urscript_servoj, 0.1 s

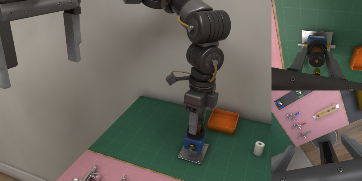R joints 148 -10 -131 96 -29 52 -156, 457 31 403, 0 0 -100, 0 -100 0, 110. L joints 89 56 -106 87 -74 0 125, 515 466 95, 0 0 -100, -5 100 0, 44. Torso joints 793. Camera 797 -192 553, -54 71 -45, 79 61 0
servoj([2.5881, -0.1818, -2.2906, 1.6670, -0.4982, 0.9077, -2.7211]) # right
rq_move(0) # right
servoj([1.5598, 0.9708, -1.8492, 1.5257, -1.2836, 0.0056, 2.1782]) # left
rq_move(153) # left
set_torso([0.793])

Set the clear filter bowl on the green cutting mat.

servoj([2.5916, -0.1798, -2.2883, 1.6703, -0.4986, 0.9079, -2.7198]) # right
servoj([1.5409, 0.9799, -1.7979, 1.5303, -1.3189, -0.0069, 2.7315]) # left
rq_move(180) # left
